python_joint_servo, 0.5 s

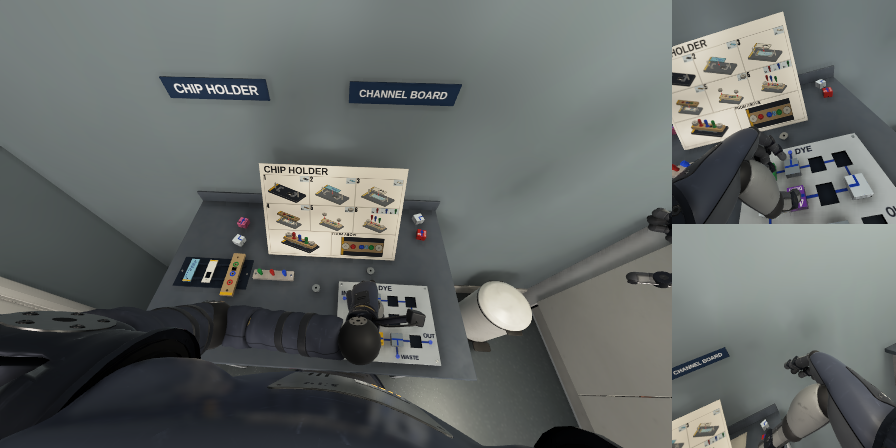R joints -2 24 63 133 83 -88 38, 378 -392 411, 51 72 -47, 86 -47 22, 96, tips 15 -12 123, 21 106 124, 4 106 125, -13 107 122, -28 104 102. L joints 18 15 -81 120 -20 -97 106, 321 -54 85, 12 -35 -93, -94 -35 1, 28, tips 15 -17 124, 15 -77 126, 7 -43 74, -10 -40 66, -22 -39 59. Torso joints 847. Base. Head 12 54. Camera 121 16 698, 57 12 -81, 21 -98 0
right.servo_j([-0.040, 0.427, 1.099, 2.324, 1.444, -1.536, 0.662])
right.gripper.move(0.096)
right.move_thumb(0.015, -0.012, 0.123)
right.move_index(0.021, 0.106, 0.124)
right.move_middle(0.004, 0.106, 0.125)
right.move_ring(-0.013, 0.107, 0.122)
right.move_little(-0.028, 0.104, 0.102)
left.servo_j([0.318, 0.263, -1.416, 2.095, -0.348, -1.693, 1.850])
left.gripper.move(0.028)
left.move_thumb(0.015, -0.017, 0.124)
left.move_index(0.015, -0.077, 0.126)
left.move_middle(0.007, -0.043, 0.074)
left.move_ring(-0.010, -0.040, 0.066)
left.move_little(-0.022, -0.039, 0.059)
torso.move(0.847)
base.move(0.000, 0.000, 0.000)
head.move(0.210, 0.951)

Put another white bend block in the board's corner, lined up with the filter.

right.servo_j([-0.040, 0.426, 1.099, 2.324, 1.443, -1.536, 0.660])
left.servo_j([0.252, 0.530, -1.288, 2.263, -0.315, -1.743, 1.960])
left.gripper.move(0.029)
left.move_middle(0.007, -0.044, 0.074)
left.move_little(-0.021, -0.038, 0.059)
head.move(0.209, 0.949)
